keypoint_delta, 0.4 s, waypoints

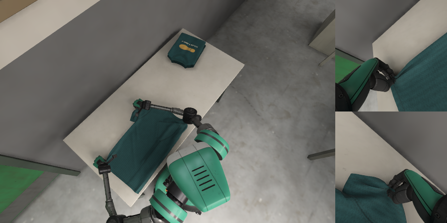R -247 1430 642, -3 100 2, -79 -4 62, 1, tips 16 43 122, 21 59 125, 4 59 124, -13 56 122, -28 58 110. L -472 1417 195, 0 100 0, 78 0 -62, 0, tips 17 -45 122, 21 -58 125, 5 -55 125, -13 -51 121, -28 -53 109. Base. Camera 2248, 0 92 40, 100 0 0

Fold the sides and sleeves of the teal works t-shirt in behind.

R511469490497501505504501499t501510496i500491497m500498499r500500500l500501500 L508490494493501506493500506t503474486i499519492m500508496r500500500l500500500 B500500500
